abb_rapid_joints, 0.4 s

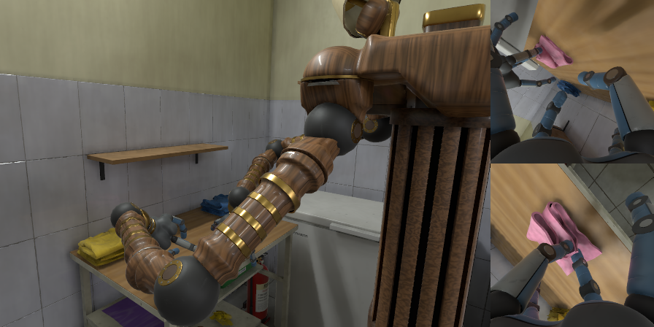R joints 10 74 -113 110 51 -102 21, 539 14 55, 37 -35 -86, 14 94 -33, 1, tips 0 -12 182, 115 0 177, -1 9 183, -115 0 177. L joints 79 54 -95 102 101 -67 -72, 618 231 121, 11 -79 -61, 0 61 -79, 35, tips 0 27 179, 146 0 158, 0 -27 178, -146 0 157. Torso joints 384. Base. Camera -132 897 592, 56 -81 -17, -82 -58 3
T_ROB_R: MoveAbsJ [10.1,73.9,-112.9,109.9,51.1,-101.9,21.0], vmax, fine, tool0;
T_ROB_R: g_MoveTo 1.3;
T_ROB_R: Set_thumb [0.0,-11.6,182.1];
T_ROB_R: Set_index [115.5,0.1,177.1];
T_ROB_R: Set_middle [-1.0,9.3,183.5];
T_ROB_R: Set_ring [-115.2,0.4,176.8];
T_ROB_L: MoveAbsJ [78.7,54.4,-94.9,102.0,101.0,-67.2,-71.9], vmax, fine, tool0;
T_ROB_L: g_MoveTo 34.8;
T_ROB_L: Set_thumb [0.0,27.2,178.9];
T_ROB_L: Set_index [146.1,-0.1,157.5];
T_ROB_L: Set_middle [0.4,-27.2,178.4];
T_ROB_L: Set_ring [-146.2,0.2,157.4];
Set_torso [384.2];
Set_base [0.0,0.0,0.0];

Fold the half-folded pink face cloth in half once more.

T_ROB_R: MoveAbsJ [6.7,74.9,-114.2,107.0,53.3,-101.2,21.8], vmax, fine, tool0;
T_ROB_R: g_MoveTo 0.0;
T_ROB_R: Set_thumb [0.0,4.0,173.4];
T_ROB_R: Set_index [115.4,0.0,177.2];
T_ROB_R: Set_middle [0.0,-10.7,173.2];
T_ROB_R: Set_ring [-115.2,0.4,176.7];
T_ROB_L: MoveAbsJ [78.9,54.5,-94.8,101.6,101.3,-67.5,-72.4], vmax, fine, tool0;
T_ROB_L: g_MoveTo 35.4;
T_ROB_L: Set_index [146.4,0.0,157.2];
T_ROB_L: Set_middle [0.5,-27.3,178.5];
T_ROB_L: Set_ring [-147.0,0.2,157.2];
